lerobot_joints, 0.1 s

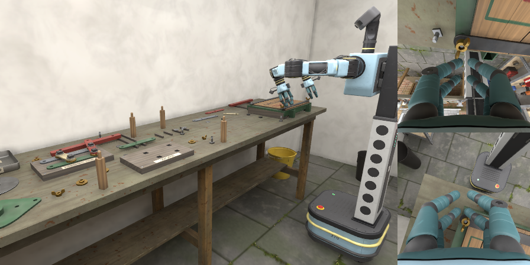R joints 91 42 -99 94 -75 105 124, 405 -212 925, -44 -15 -89, -33 94 0, 11, tips 18 -14 131, 19 14 131, -19 8 129, -19 -14 131. L joints 89 46 -97 95 -68 98 -33, 402 189 926, -45 -6 -89, 13 -99 0, 7, tips 18 14 131, 19 -9 130, -19 -14 131, -19 14 131. Torso joints 678. Base. Camera -387 1779 1262, 68 -67 -30, -70 -71 0
{"right_j1.pos": 91.1, "right_j2.pos": 41.6, "right_j3.pos": -99.0, "right_j4.pos": 93.9, "right_j5.pos": -74.6, "right_j6.pos": 104.7, "right_j7.pos": 123.8, "right_grip.pos": 10, "right_thumb_x.pos": 18.3, "right_thumb_y.pos": -13.8, "right_thumb_z.pos": 131.2, "right_index_x.pos": 18.6, "right_index_y.pos": 13.6, "right_index_z.pos": 131.1, "right_middle_x.pos": -18.6, "right_middle_y.pos": 8.5, "right_middle_z.pos": 128.9, "right_ring_x.pos": -18.6, "right_ring_y.pos": -13.6, "right_ring_z.pos": 131.1, "left_j1.pos": 89.3, "left_j2.pos": 45.9, "left_j3.pos": -96.6, "left_j4.pos": 94.9, "left_j5.pos": -68.3, "left_j6.pos": 97.9, "left_j7.pos": -33.2, "left_grip.pos": 6, "left_thumb_x.pos": 18.4, "left_thumb_y.pos": 14.2, "left_thumb_z.pos": 131.1, "left_index_x.pos": 18.6, "left_index_y.pos": -9.1, "left_index_z.pos": 129.6, "left_middle_x.pos": -18.6, "left_middle_y.pos": -13.6, "left_middle_z.pos": 130.8, "left_ring_x.pos": -18.6, "left_ring_y.pos": 13.8, "left_ring_z.pos": 131.0, "t1.pos": 677.8, "forward.pos": 0.0, "left.pos": 0.0, "turn_left.pos": 0.0}

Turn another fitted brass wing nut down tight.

{"right_j1.pos": 92.9, "right_j2.pos": 36.0, "right_j3.pos": -101.2, "right_j4.pos": 91.8, "right_j5.pos": -71.4, "right_j6.pos": 102.8, "right_j7.pos": 126.7, "right_grip.pos": 10, "right_thumb_x.pos": 18.3, "right_thumb_y.pos": -13.1, "right_thumb_z.pos": 131.2, "right_index_x.pos": 18.6, "right_index_y.pos": 13.7, "right_index_z.pos": 131.1, "right_middle_x.pos": -18.6, "right_middle_y.pos": 14.3, "right_middle_z.pos": 131.0, "right_ring_x.pos": -18.6, "right_ring_y.pos": -13.1, "right_ring_z.pos": 131.0, "left_j1.pos": 89.9, "left_j2.pos": 49.2, "left_j3.pos": -97.2, "left_j4.pos": 92.8, "left_j5.pos": -68.9, "left_j6.pos": 99.9, "left_j7.pos": -38.1, "left_grip.pos": 10, "left_thumb_x.pos": 18.4, "left_thumb_y.pos": 14.2, "left_thumb_z.pos": 131.1, "left_index_x.pos": 18.6, "left_index_y.pos": -13.8, "left_index_z.pos": 131.2, "left_middle_x.pos": -18.6, "left_middle_y.pos": -13.2, "left_middle_z.pos": 130.7, "left_ring_x.pos": -18.6, "left_ring_y.pos": 13.3, "left_ring_z.pos": 131.0, "t1.pos": 675.2, "forward.pos": -0.1, "left.pos": 0.1, "turn_left.pos": 0.0}
